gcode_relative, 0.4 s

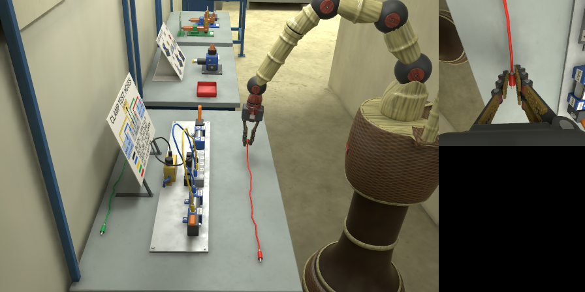R 634 -23 933, 7 -2 -100, 99 10 7, 14. Base. Camera 519 1502 1880, 13 -83 -54, -98 -18 3

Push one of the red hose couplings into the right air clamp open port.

G91 G1 X24.7 Y-13.4 Z32.8 A16.9 B-4.2 C-17.0 S0.4
